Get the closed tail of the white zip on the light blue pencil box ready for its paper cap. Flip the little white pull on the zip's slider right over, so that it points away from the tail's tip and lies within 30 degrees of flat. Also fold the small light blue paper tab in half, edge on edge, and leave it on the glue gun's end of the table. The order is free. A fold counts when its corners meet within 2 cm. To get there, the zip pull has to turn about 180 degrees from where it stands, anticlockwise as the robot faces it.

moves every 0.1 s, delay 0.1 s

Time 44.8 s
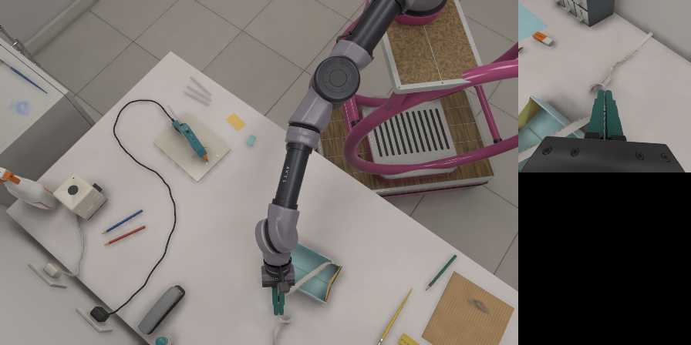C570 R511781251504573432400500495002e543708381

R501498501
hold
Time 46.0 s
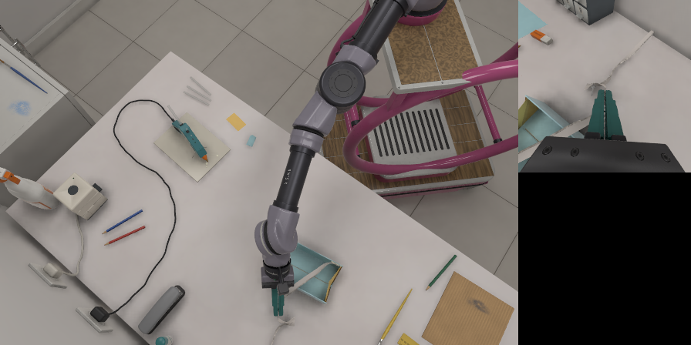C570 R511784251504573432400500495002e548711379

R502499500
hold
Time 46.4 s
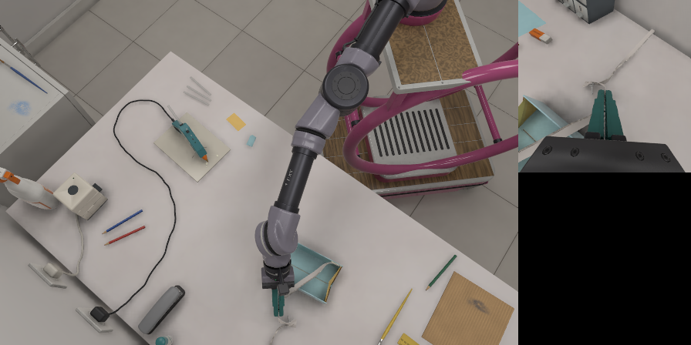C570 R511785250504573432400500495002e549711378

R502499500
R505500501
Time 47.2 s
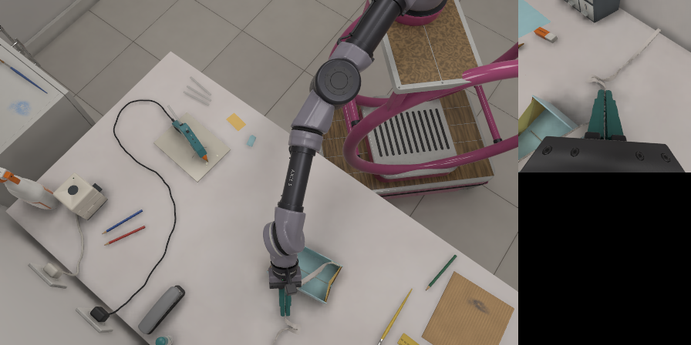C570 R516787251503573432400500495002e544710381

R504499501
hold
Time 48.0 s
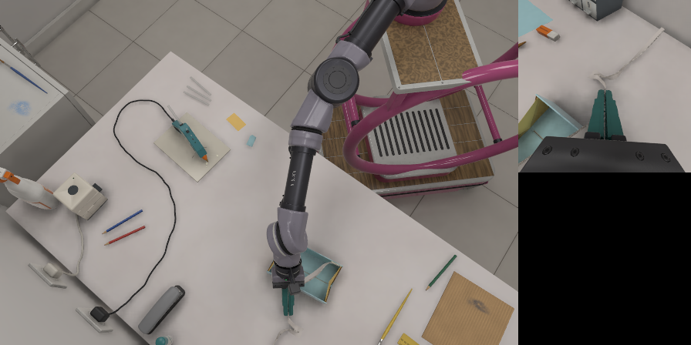C570 R518788251504573432400500495002e543710382

R502505501
R502503500
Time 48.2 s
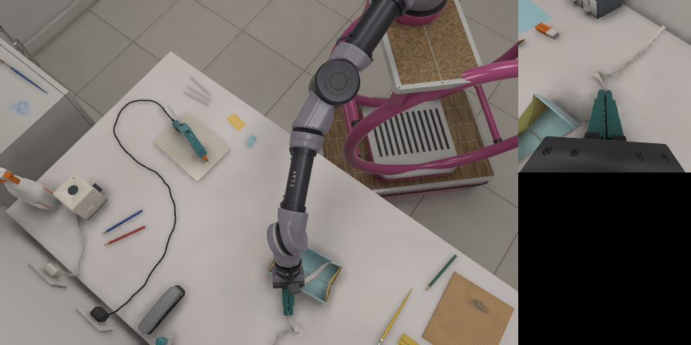C570 R518790251504573432400500495002e544711382

hold
R501500501
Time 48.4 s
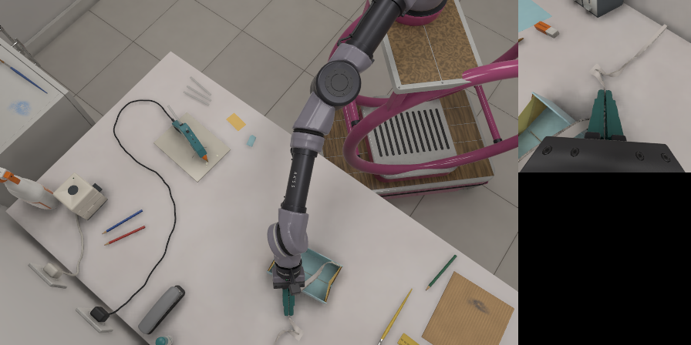C570 R518791251504573432400500494002e545712381

hold
hold
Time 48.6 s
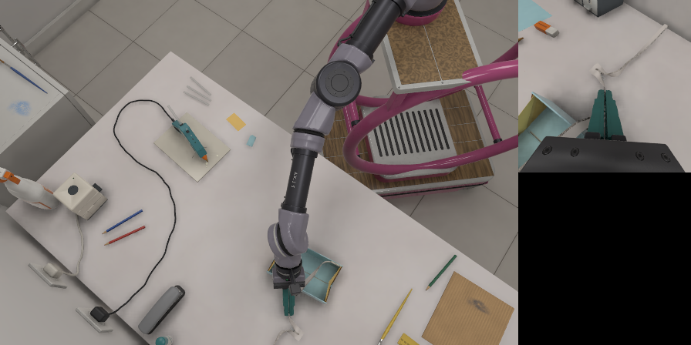C570 R518791251504573432400500495002e545712381

hold
hold
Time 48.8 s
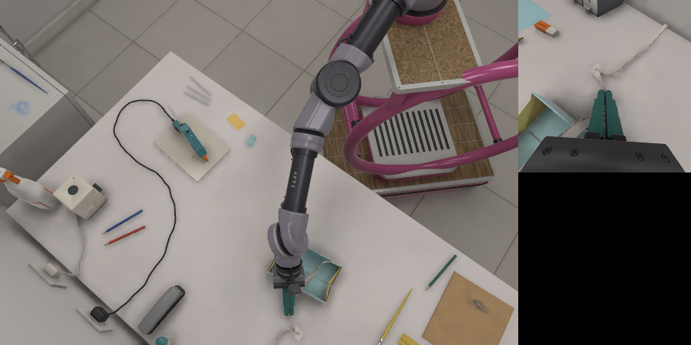C570 R518791251504573432400500495002e545712381

R499498500
R496498499
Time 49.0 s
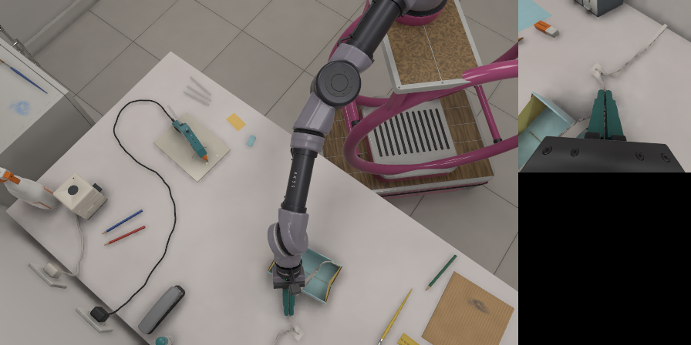C570 R518791251504573432400500495002e545712381

R493498498
R492498499
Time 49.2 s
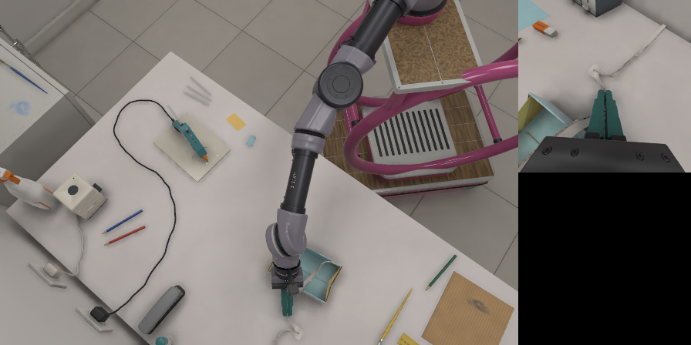C570 R517791250504573432400500495002e546713381

R494499500
R495499500
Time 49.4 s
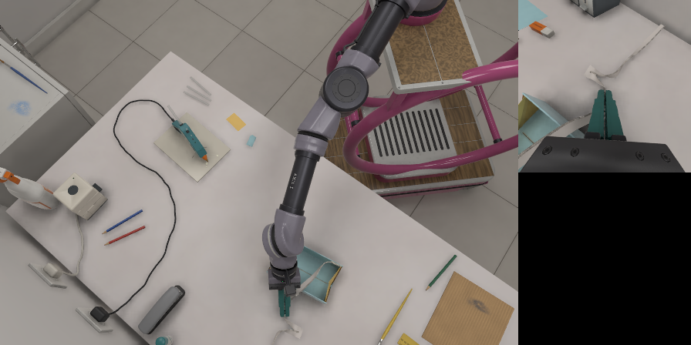C570 R515791250504573432400500495002e550714378

hold
Re515502492
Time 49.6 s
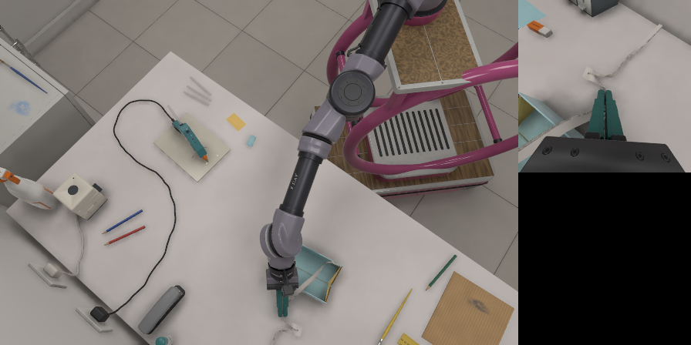C570 R514791250504573432400500495002e554715376

hold
R501499500
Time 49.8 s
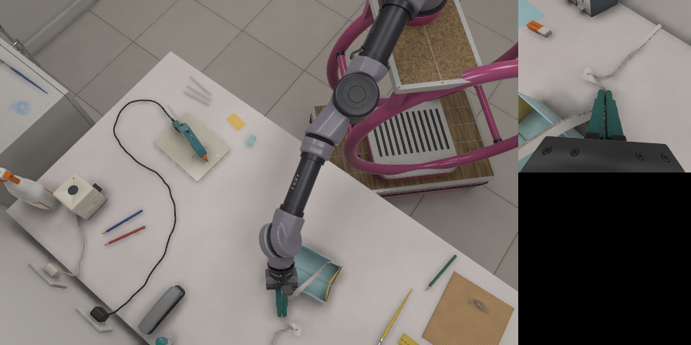C570 R514791250504573432400500494002e557715374

hold
hold
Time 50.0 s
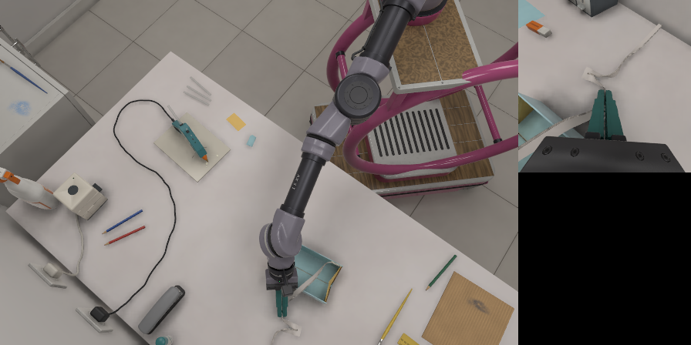C570 R514791250503573432400500495002e558715374

hold
R501498501500500500516
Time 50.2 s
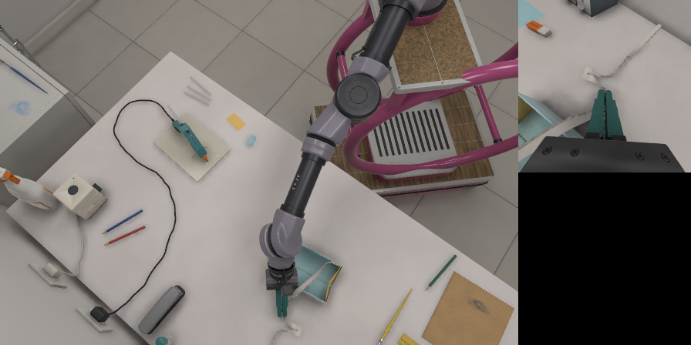C570 R514791250503573432400500495002e558715374

hold
hold
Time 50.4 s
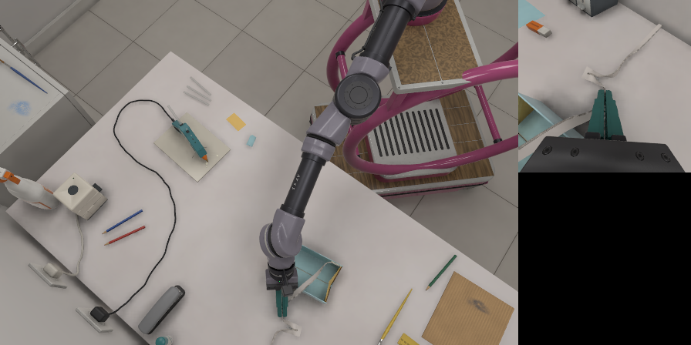C570 R514791250504573432400500495002e558715374

hold
hold
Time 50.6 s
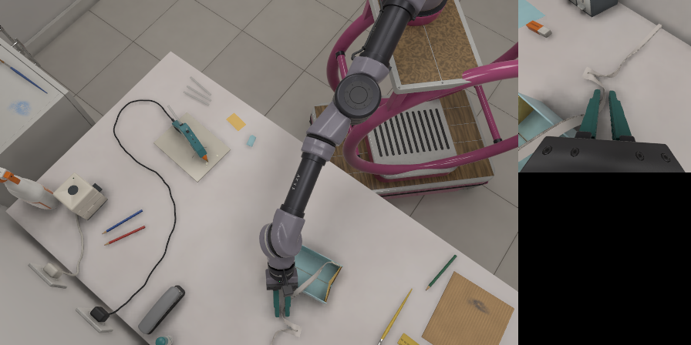C570 R514791250504573432400500495018e558715374

hold
R501498500
R500494500e488497506
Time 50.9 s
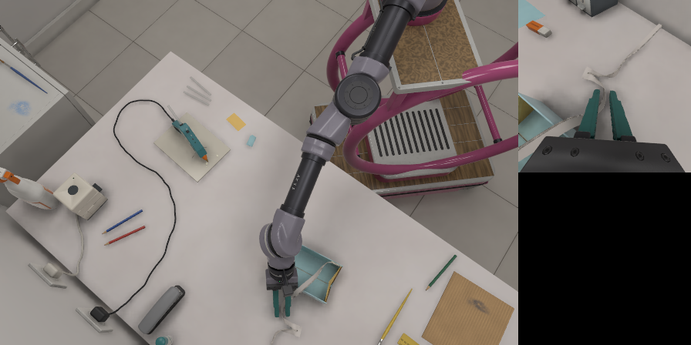C570 R514791250504573432400500495018e558715374

R501490501500500500522
R499482504501501500500
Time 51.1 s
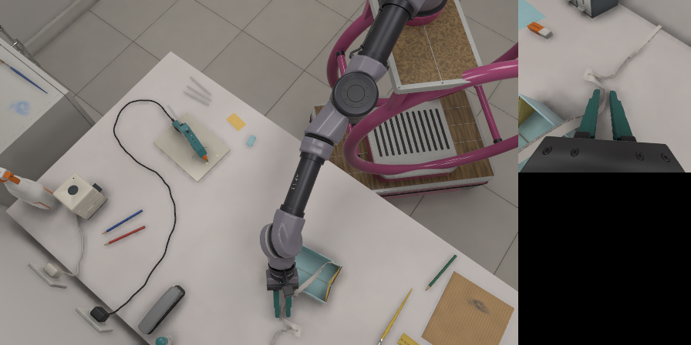C570 R514790250503573432400500495018e556715375

R501474506502503500500
R500466510504505500500
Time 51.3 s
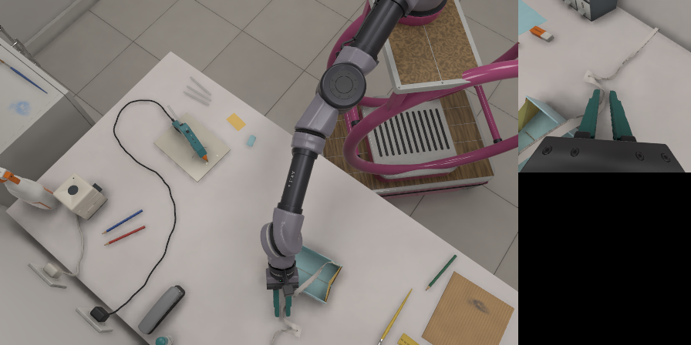C570 R514786250503574433400500496019e548712379

R500463513505506500500
R500469512505506500500
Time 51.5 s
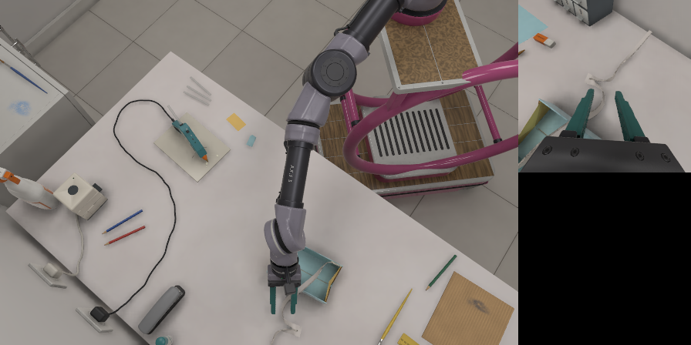C570 R514778253500576435400500500040e540704383

R500479508504504499500
R501488504502502499500
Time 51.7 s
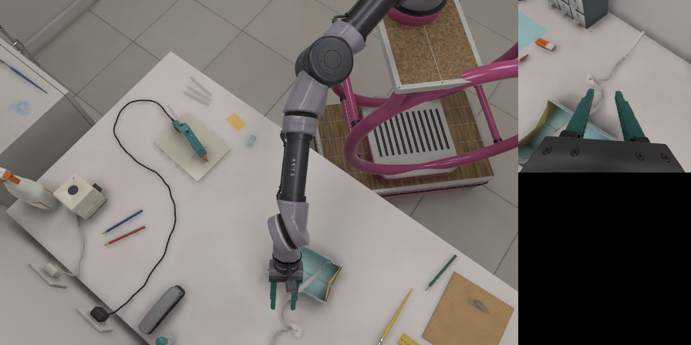C570 R513773255497578438400500504040e536694385

R501494502
hold
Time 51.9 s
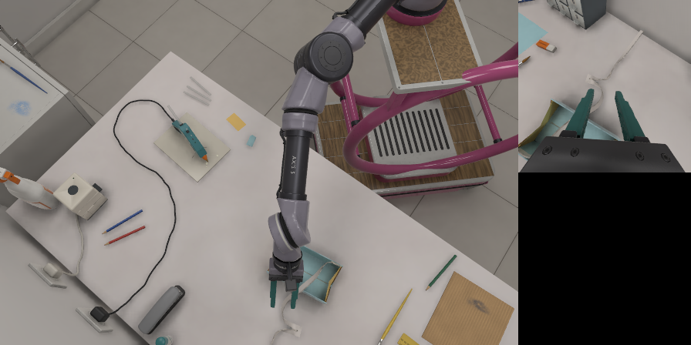C570 R513771255497579439400500505040e535692385

hold
hold
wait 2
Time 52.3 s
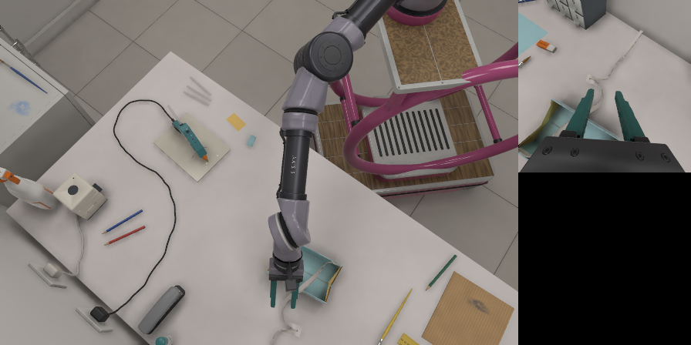C570 R513771255497579439400500505040e535691385

hold
hold
R501498500
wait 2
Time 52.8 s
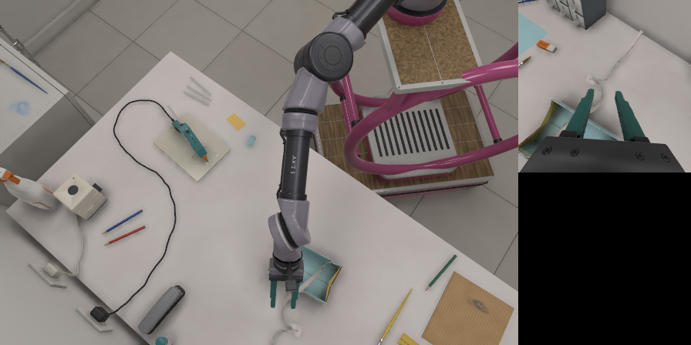C570 R513771255497579439400500505040e535692385

R501498501
hold
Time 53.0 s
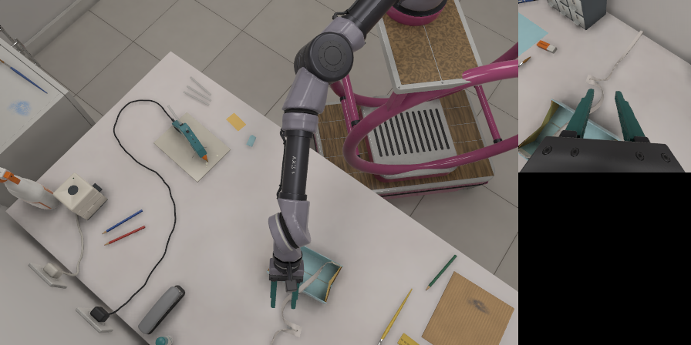C570 R513771255497579439400500505040e535692385

hold
hold
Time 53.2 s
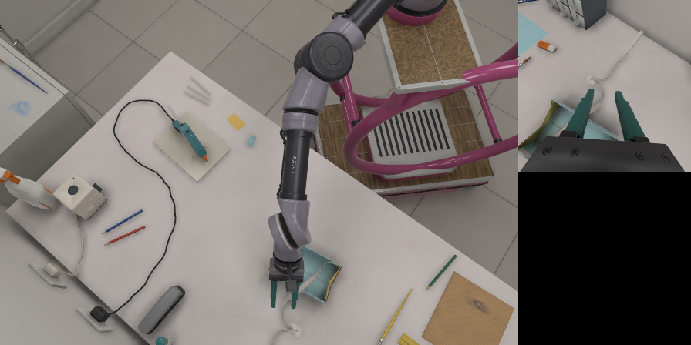C570 R514771255497579439400500505040e535691385

hold
hold
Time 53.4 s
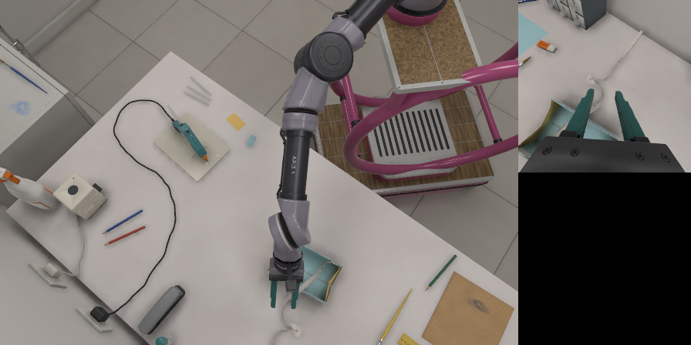C570 R513771255497579439400500505040e535691385

hold
hold
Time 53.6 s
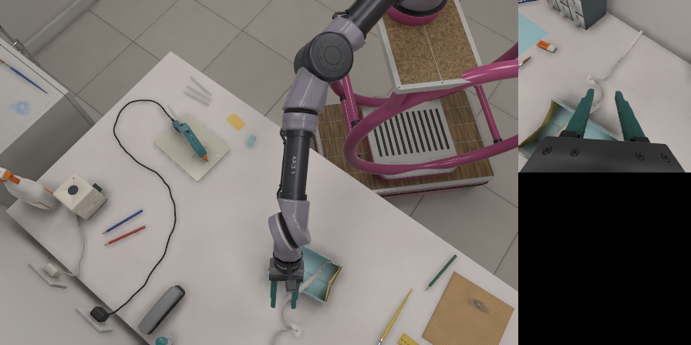C570 R513771255497579439400500505040e535691385

done
